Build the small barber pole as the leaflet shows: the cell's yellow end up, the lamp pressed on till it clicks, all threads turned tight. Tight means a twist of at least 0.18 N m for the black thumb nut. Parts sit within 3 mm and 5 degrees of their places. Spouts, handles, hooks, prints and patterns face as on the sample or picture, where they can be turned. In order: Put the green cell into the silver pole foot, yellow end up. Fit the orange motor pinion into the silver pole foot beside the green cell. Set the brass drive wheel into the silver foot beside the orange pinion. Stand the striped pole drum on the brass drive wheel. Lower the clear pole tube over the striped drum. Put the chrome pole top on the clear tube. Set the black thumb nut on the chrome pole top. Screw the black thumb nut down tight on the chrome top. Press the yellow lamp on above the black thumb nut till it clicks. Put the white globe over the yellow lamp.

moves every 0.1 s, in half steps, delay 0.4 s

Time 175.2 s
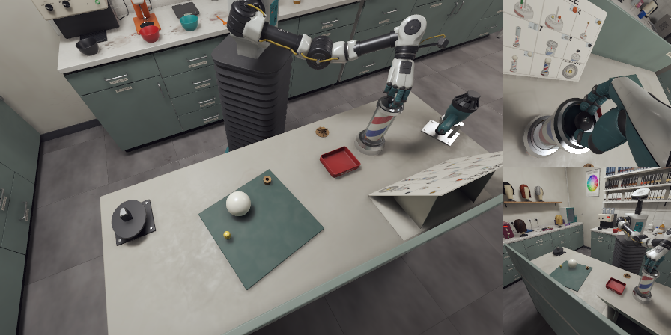C556 R624648421500600500489500401030t514523624i524569625m506569625r491541558l478541552e563635479

R498496501500390500500
R499496504500390500500r500500502l500500502
R499496504500390500500
R499494504502390500500r500499501l500500502
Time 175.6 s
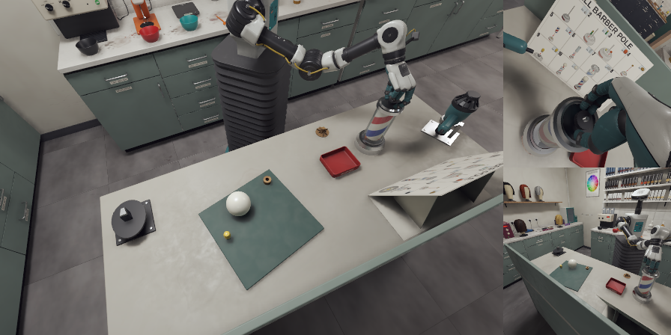C556 R624648421500600500557500417033t515523624i524570625m506571625r490540562l479539556e557646476

R498494501502388500500
R498496501502394499500
R498496501502408499500
R499496504502418500500t500501500
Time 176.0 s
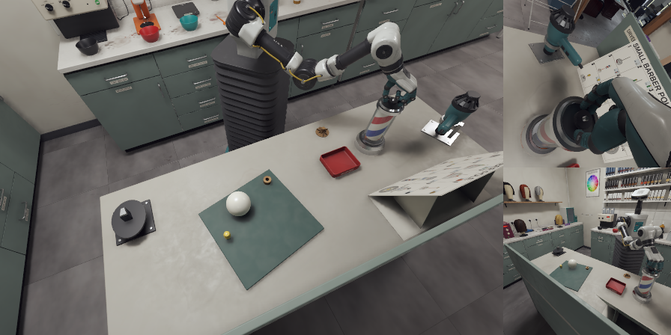C556 R624648421500600499598500479033t515523624i524570625m506571625r490541565l479539558e552647463

R499494504500430500500t500505500i500496500m500496500
R499496504500442500500
R497496503500472500500t500504500i500496500m500496500
R495496503500510500500t500504500i500502500m500496500
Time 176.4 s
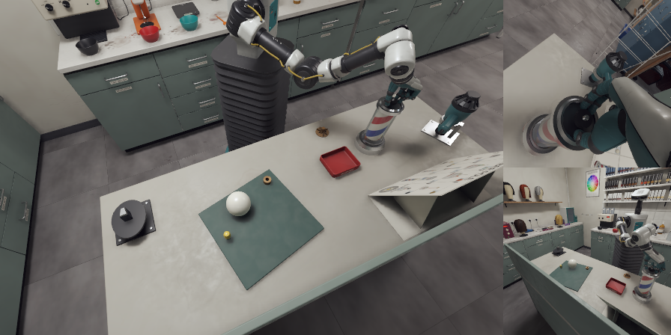C556 R624648421500600500587500549033t515523624i524570625m506571625r490540566l479539560e551635452

R495496503500544500500i500499500m500499500
R495496503500564500500t501507498i499496499m500498499r500500498l500501498
R497498503500574500500t501508497i499493498m500496498r500500497l501500497
R499498506498586500500t502509497i499493498m500495498r500500497l501501497
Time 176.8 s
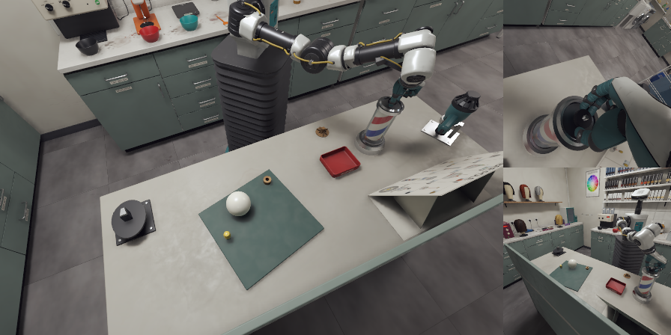C556 R624647421500600500562500579026t515527624i524568625m506567625r490540566l479539560e555618450

R499496506498598500500t502509497i499493498m500495498r500500497l501501497
R499496504500608500500t502508498i499494499m500496499r500500497
R501496504500610500500t503510498r500500497l500500498
R501496504500610500500t503512497i499493498m500495498r500500497l500500498
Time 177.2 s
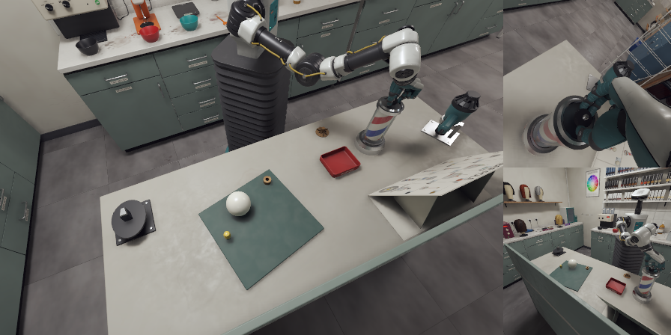C556 R624647421500600501587500549022t514530624i524568625m506566625r490540564l479539558e551635451

R501496504500610502500t503514496i499493498l500500498
R501496504500610502500r500501498l500501498
R503496503498610501500t503515496i499492499m500495499r500501498l500501498
R503496503498610501500
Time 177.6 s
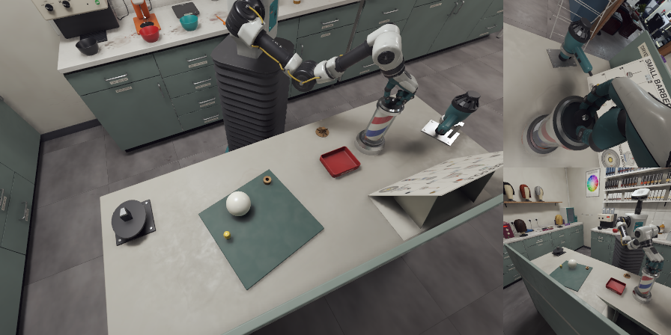C556 R624648421500600501598500480021t514530623i524567625m506565624r490540560l479540555e551647463

R503496503500610502500i499492498r500501499l500501499
R502496500500606502500t505516495
R502496500500596502500
R502496500498584501500t504511498i499496499m500497499
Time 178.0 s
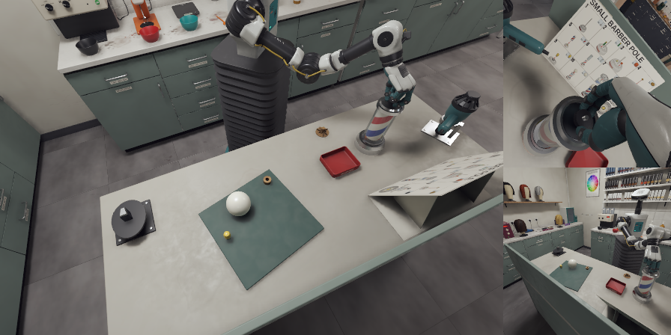C556 R624648421501600501556501417021t514529624i524566625m506564624r490541557l478541552e557647476

R502496500500568502500t501503500i500499500m500499500
R500496500500548502500t500499500i500502500m500502500
R500496500500526500500t501497500i500504500m500504500
Rt502497500i500505500m500504500
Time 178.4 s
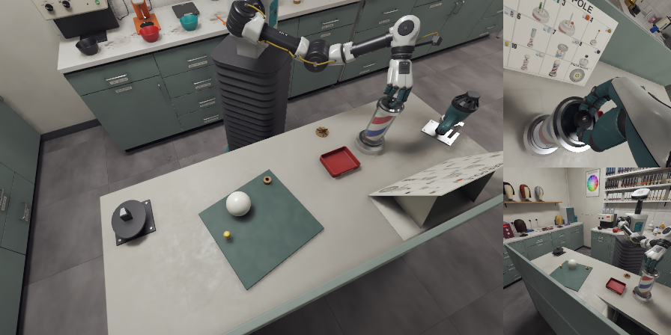C556 R624648421501600501488501401020t513529624i524565625m506564625r490542557l478542551e563635479

Ri500503500
hold
Rt501500499
R497498503500488500500
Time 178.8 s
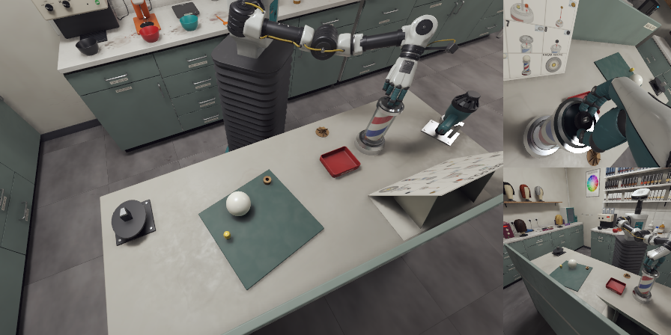C556 R624647421500600500454500411026t511526624i524567625m506566625r490542556l478542551e566621477

R497498503500470500500
R497498503500448502500
R497496503500430502500
R497496503500416500500t500500501m500501500r500500501l500499501
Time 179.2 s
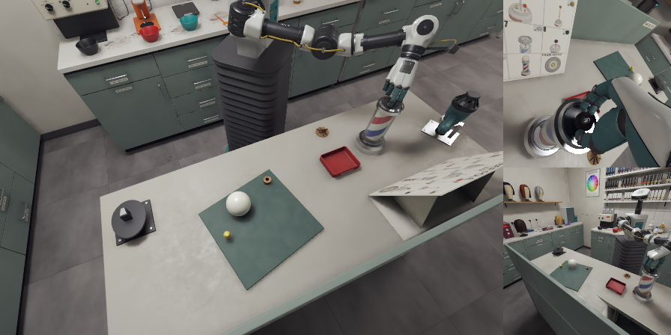C556 R625647421500600500454500411031t513524624i524570625m506569625r490542556l478542551e566621477

R497496503500404500500t501500501r500499502l500498502
R497496503500396500500t501499501i500501500m500501500r500499506l500499503
R497496503500392500500m500501500l500500503
R499496504500388500500t501500500r500500504l500500503
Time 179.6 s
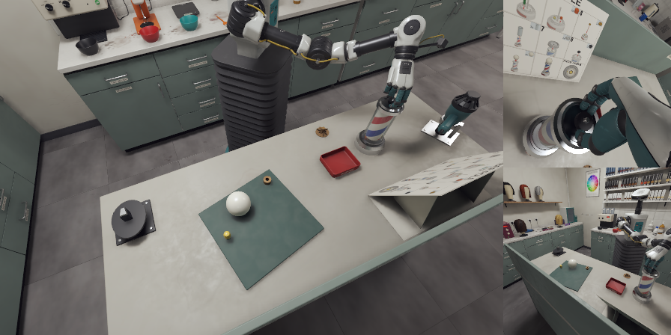C556 R624648421500600500491500400031t513524623i524570625m506569625r490542557l478542551e564633478

R500496502498388500500t501500500l500500503
R498496501500390500500r500500502
R498496501500390500500r500500503l501499503
R500494502500388498500
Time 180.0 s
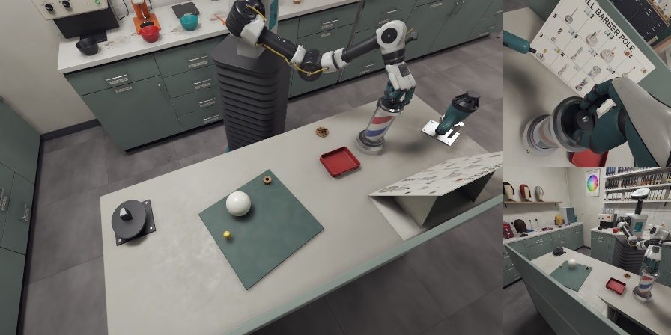C556 R624648421500600501559501419033t514523624i524571625m506570625r490541562l478541555e558646477

R499496504502388499500
R497496503502392500500
R498496501502404500500
R498494501502414500500
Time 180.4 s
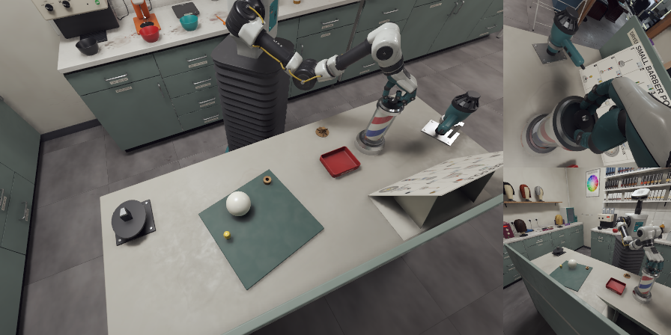C556 R624648421500600499599500483033t514523624i524571625m506570625r491540565l478540558e552647464

R497496503500426500500t500505500i500496500m500496500
R499494504500438498500
R499496504500462500500t500505500i500501500m500496500
R497496503500500500500t501501500i499500500m500499500
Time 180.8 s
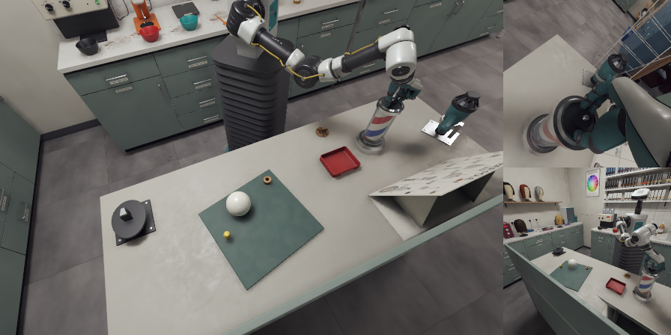C556 R624648421500600500586500552033t515523624i524571625m506570625r491541566l479539559e551636452

R495496503498534500500t501506498i499497499m500498499r500500499l500500499
R495498503500560500500t501511497i499494499m500495498r500500497l500500497
R497496503500572500500t501511497i500494499m500494498l501500497
R499496504500582500500i499493499m500493498r499500497
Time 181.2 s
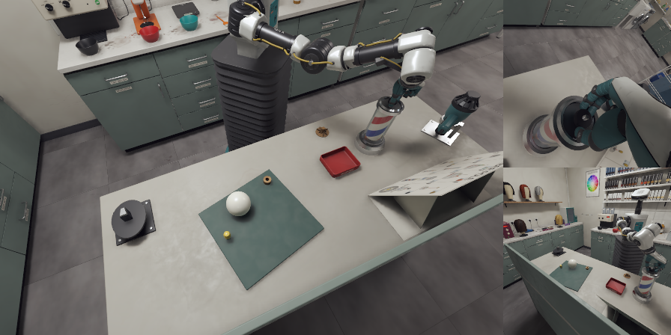C556 R624648421500600500562500579026t515527625i524570625m506567625r491541566l479539559e555619450

R499496506500594500500t502510497i499492498r499500497l501501498
R499496506500604500500t502512497i499492498r500500497l500500498
R501496506500610500500t503514496i499492498m499494498r500500497l500500498
R501496504500610500500r500501497l500500498
